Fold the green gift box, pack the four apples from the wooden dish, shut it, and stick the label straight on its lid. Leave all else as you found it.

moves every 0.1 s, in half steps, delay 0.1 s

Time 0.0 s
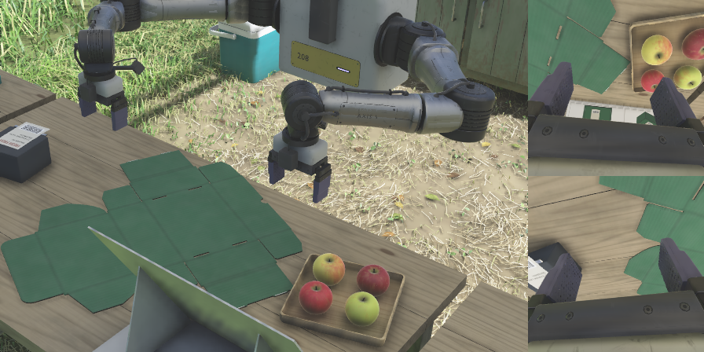C532 R415723663500600500578500437094e416687744 L523717582500600500578500437094e603681597

hold
B504500494
B513500479
B524500460
B530501449
B530502451
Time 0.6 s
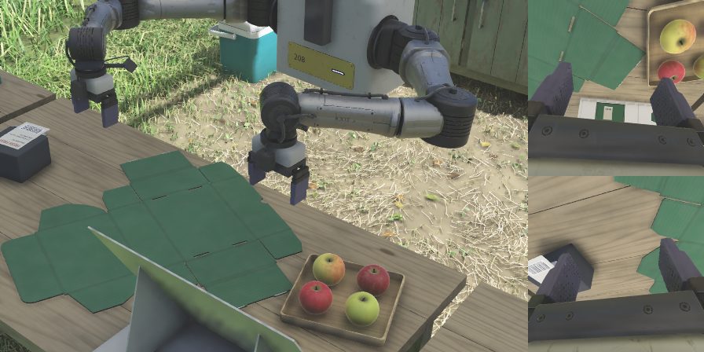C532 R407724669500600500573500431094e414687748 L508718581500600500573500431094e592681591

B522502464
hold
hold
hold
hold
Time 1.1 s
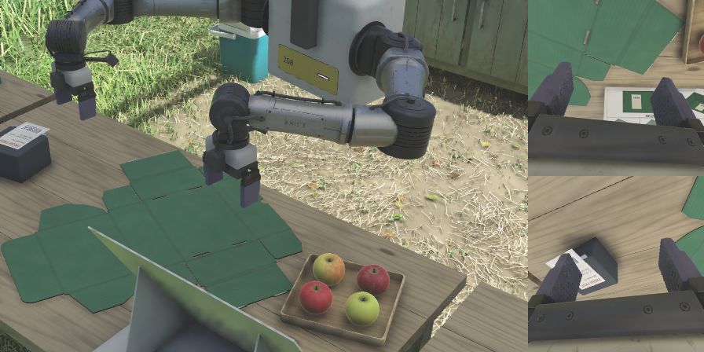C532 R397723676500600500567500426094e411687756 L491717580500600500567500426094e571681581

hold
hold
hold
R505502502500500500460 L504504500500500500460
R523510502500502500460 L513516500500504500460
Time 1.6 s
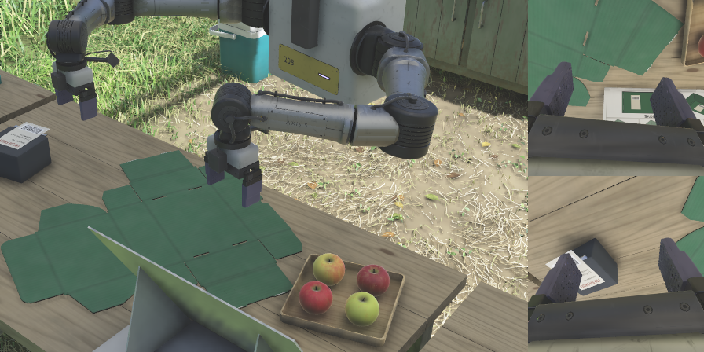C532 R397723676500600500567500426094e411687756 L491717580500600500567500426094e572681582

R546520503500504500460 L526530503500506500460
R573530506500508500500 L542548505500510500500
R589538507500510500460 L552560507500512500500
R596540506500510500460 L555566505500512500460
R597540506499508498460 L555564505500514500460
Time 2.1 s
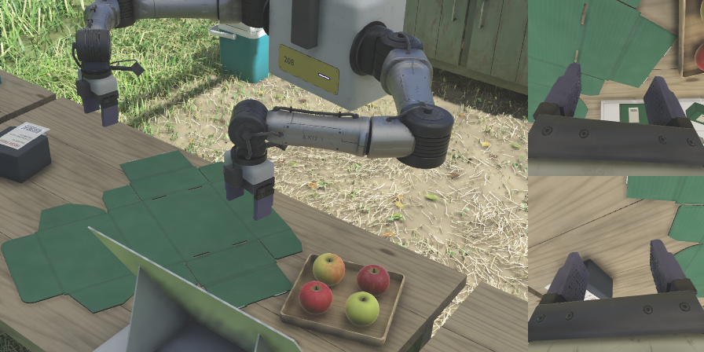C532 R413730677499600500562500422070e411690758 L500728581500600500561500421072e580686581

R597540506501508497460e500514496 L555564505500514500460
R597540506501510497460e501516488 L555564505502512499460e554520503
R596540508500510500460e503520479 L555566505502512499460e549518506
R596540506500510500461e502522477 L553562504500512500460
R596540506500510500500e505528469 L548558504500512500500
